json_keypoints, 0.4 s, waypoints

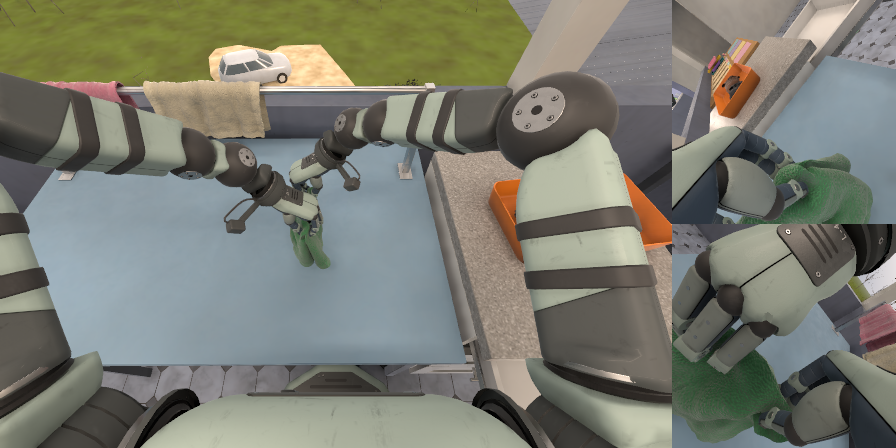R 521 65 972, -1 0 -100, 2 100 0, 1, tips 13 28 105, 19 44 106, 4 40 106, -10 38 102. L 430 66 974, 0 1 -100, 0 100 1, 5, tips 15 -32 104, 19 -51 105, 4 -50 106, -11 -46 103. Base. Head 0 57. Camera 125 1 1476, 54 0 -84, 0 -100 0
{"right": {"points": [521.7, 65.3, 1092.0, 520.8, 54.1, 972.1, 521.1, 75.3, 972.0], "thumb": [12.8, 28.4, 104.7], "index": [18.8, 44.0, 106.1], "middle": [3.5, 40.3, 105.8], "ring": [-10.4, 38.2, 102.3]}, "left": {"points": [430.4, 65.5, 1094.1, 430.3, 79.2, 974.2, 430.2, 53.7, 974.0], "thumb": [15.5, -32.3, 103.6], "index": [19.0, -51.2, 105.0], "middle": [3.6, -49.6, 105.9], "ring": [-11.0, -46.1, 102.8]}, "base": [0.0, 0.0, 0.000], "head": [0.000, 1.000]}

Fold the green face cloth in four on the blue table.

{"right": {"points": [520.8, 47.0, 1107.0, 519.9, 36.4, 987.1, 520.2, 56.4, 987.0], "thumb": [18.4, 67.7, 81.6], "index": [14.0, 17.7, 91.0], "middle": [4.6, 27.1, 97.6], "ring": [-10.3, 38.7, 102.1]}, "left": {"points": [431.6, 49.8, 1114.5, 431.4, 60.6, 994.5, 431.3, 40.6, 994.4], "thumb": [18.3, -66.1, 83.4], "index": [16.3, -29.7, 94.9], "middle": [4.1, -35.9, 99.1], "ring": [-10.5, -43.9, 101.9]}}
